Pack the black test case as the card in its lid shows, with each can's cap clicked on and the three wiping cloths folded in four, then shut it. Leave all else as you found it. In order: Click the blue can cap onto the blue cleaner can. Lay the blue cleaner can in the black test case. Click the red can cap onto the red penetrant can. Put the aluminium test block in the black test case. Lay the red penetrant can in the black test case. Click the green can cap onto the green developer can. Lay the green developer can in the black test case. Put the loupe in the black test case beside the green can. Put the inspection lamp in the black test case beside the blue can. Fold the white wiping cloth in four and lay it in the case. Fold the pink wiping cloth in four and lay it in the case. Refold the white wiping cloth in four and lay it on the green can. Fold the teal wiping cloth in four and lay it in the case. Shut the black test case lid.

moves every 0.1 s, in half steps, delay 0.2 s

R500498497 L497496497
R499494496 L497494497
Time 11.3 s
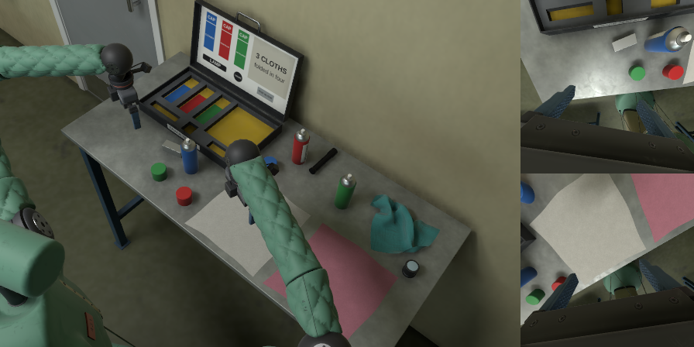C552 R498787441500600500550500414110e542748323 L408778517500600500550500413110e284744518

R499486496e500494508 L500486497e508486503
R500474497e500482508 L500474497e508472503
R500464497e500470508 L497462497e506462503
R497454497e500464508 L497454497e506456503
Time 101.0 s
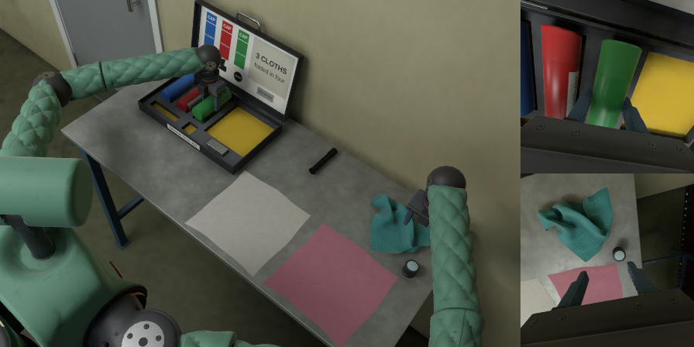C552 R622790422500600500578500437070e590731297 L466818571500600500577500437051e345766528

R506556472e501522501 L497506500
R503560483e501522510 L497508500
R502558493e504520519 L497506500
R499548499e504518521 L497506500
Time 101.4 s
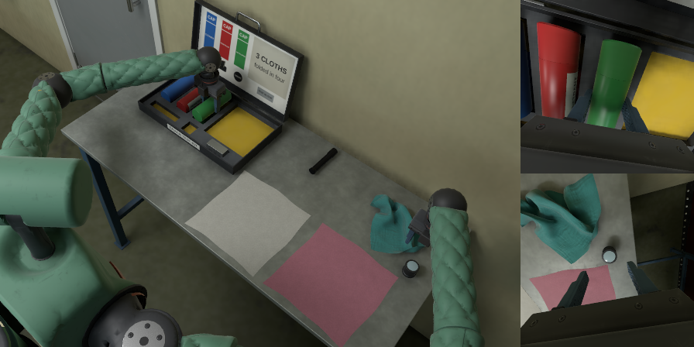C552 R624802415500600500578500437070e589735293 L465820571500600500577500437051e345767528

R497534500e504516521 L499502499
R496522498e505508523
R496510498e504506521
hold
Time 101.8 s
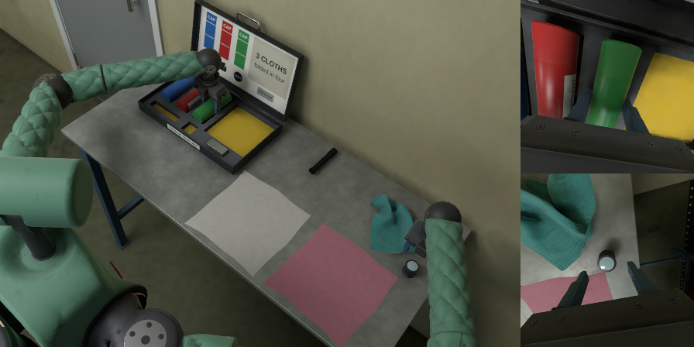C552 R624812415500600500578500437070e589737293 L466822571500600500577500437051e345768528

L497496500
L497498500500498500500
hold
hold
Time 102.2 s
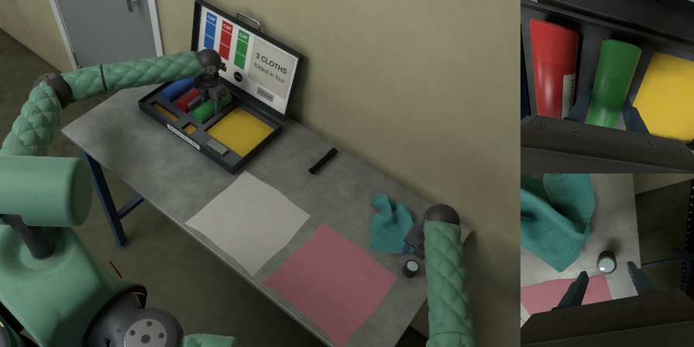C552 R624813415500600500578500437070e589737293 L466822571500600500577500437051e345768528

hold
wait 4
R496500501 L497498500500500500510
R496506501 L497496500500500500509
R497514500
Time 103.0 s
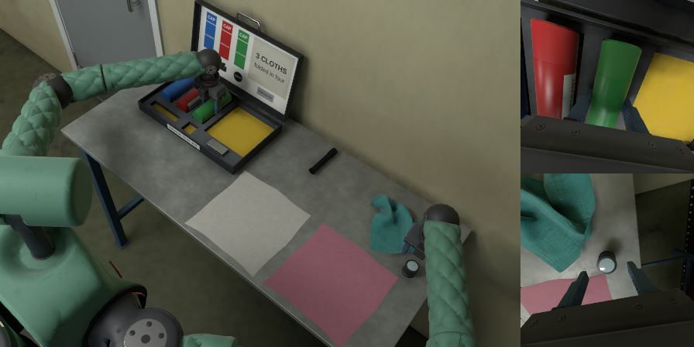C552 R624813415500600500578500437070e589737294 L466822571500600500578500437051e345767528

R497520500
R496526498501502499500
R496530498
R497528500
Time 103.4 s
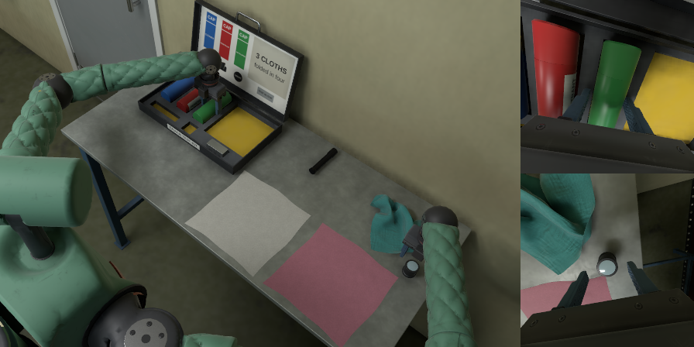C552 R624817415500600500578500437070e589739294 L466822571500600500578500437060e346767528

R496522501
R497514500
R497510500
R497504500
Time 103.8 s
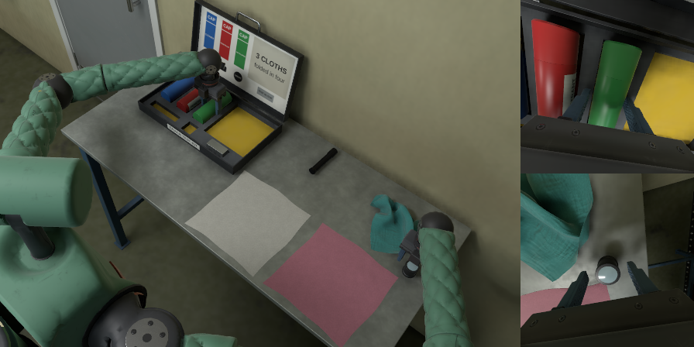C552 R624823415500600501577500436070e589741295 L466822571500600500578500437060e346767528

hold
hold
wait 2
L497500500
hold
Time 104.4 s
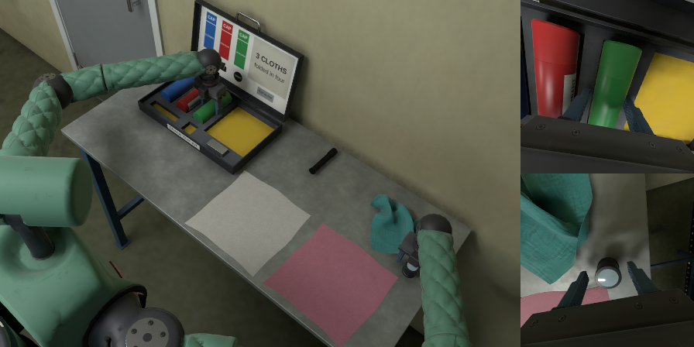C552 R624825415500600501577500436070e589741295 L465822571500600500578500437060e346767528

hold
hold
R499496499500500500495 L499492499
L499484499
L496472498
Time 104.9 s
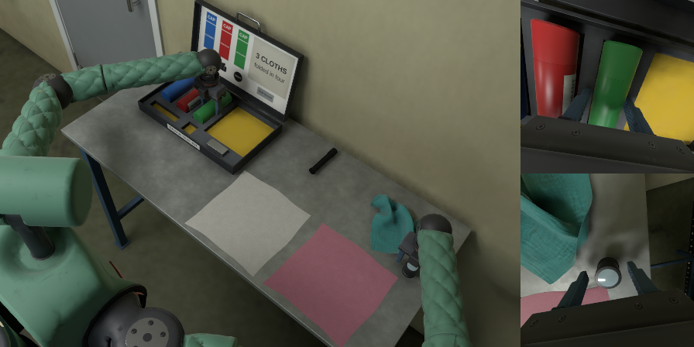C552 R624825415500600501577500436070e589741295 L465822571500600500578500437060e346767528

L496466498
R496496498499500499495 L497458500
L499454499
R497496500500500500495 L497454500
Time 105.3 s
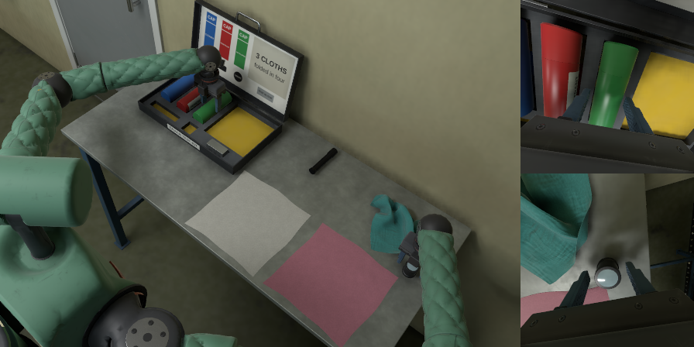C552 R624825415500600501577500436060e589741295 L465817571500600500578500437060e345765529

L497462500
R497496500500500500495 L497472500
L499480499
R497496500500500500495 L497486500
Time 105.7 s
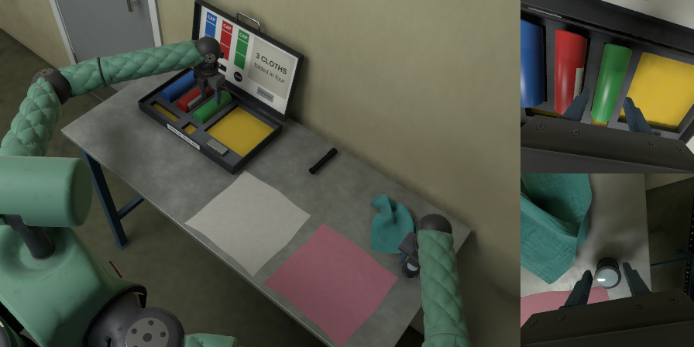C552 R624825415500600500577500436050e589741295 L466809571500600500578500437060e346763529

hold
R497496500500500500495
hold
R497494500500500500495 L499498496500500500495
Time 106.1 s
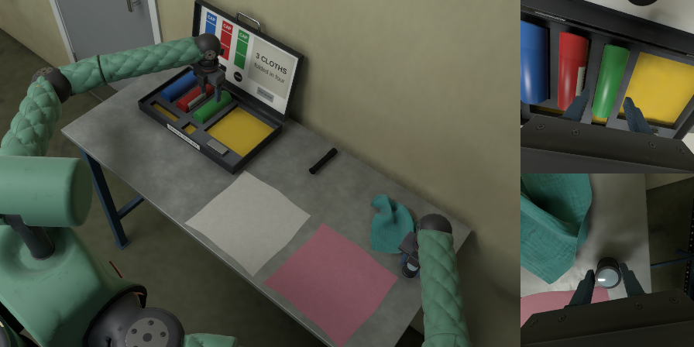C552 R624825415500600500577500436041e589741295 L466807571500600500578500437060e346762529

R499490499 L509496489
R499482499 L519494479501500499495e530500505
R497474500e504492516 L535492467e541500505
R497468500 L548490455
